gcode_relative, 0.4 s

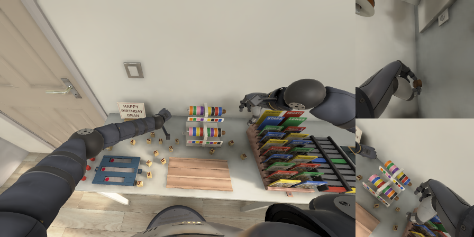R 436 -326 1107, 0 0 -100, 100 -1 0, 37, tips 15 11 124, 15 82 125, 6 44 74, -10 40 66, -21 39 59. L 694 22 832, 53 37 -77, -57 82 0, 9, tips 15 -29 124, 15 -63 125, 7 -44 69, -10 -41 61, -21 -40 55. Base. Camera 127 -10 1506, 63 -8 -77, -13 -99 0

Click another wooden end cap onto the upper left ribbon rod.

T1 G91 G1 X0.0 Y0.0 Z0.0 A0.0 B0.0 C0.0 S36.2
T2 G91 G1 X-6.4 Y-13.5 Z47.6 A-10.2 B5.7 C3.2 S0.0
T2 M100 (middle) 0.1 -0.1 -4.2
T2 M100 (ring) 0.1 -0.9 -3.8
T2 M100 (little) -0.6 -0.5 -3.0
